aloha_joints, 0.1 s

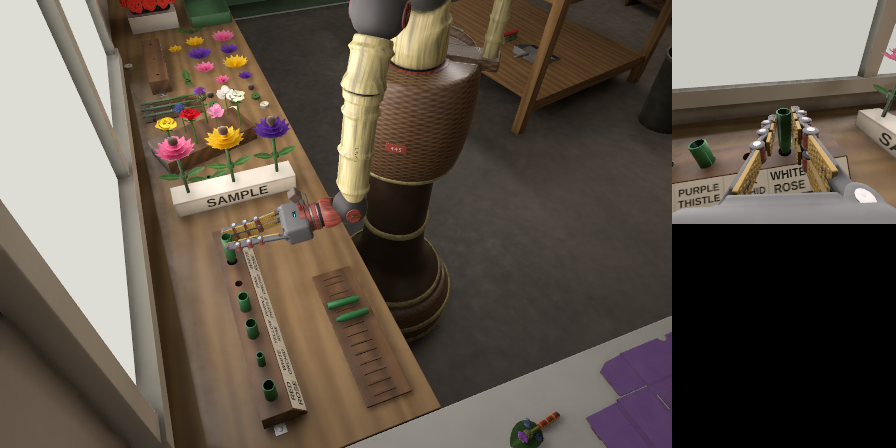R joints 6 40 66 62 -123 73 -10, 640 -283 968, 49 -85 -18, -87 -50 1, 23. Torso joints 417. Base. Camera 1239 148 1772, -65 -20 -73, -30 95 0
[0.099, 0.702, 1.149, 1.089, -2.154, 1.281, -0.175, 0.17, 0.417, 0.000, 0.000, 0.000]

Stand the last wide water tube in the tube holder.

[0.099, 0.743, 1.145, 1.061, -2.158, 1.286, -0.165, 0.14, 0.417, 0.000, 0.000, 0.000]
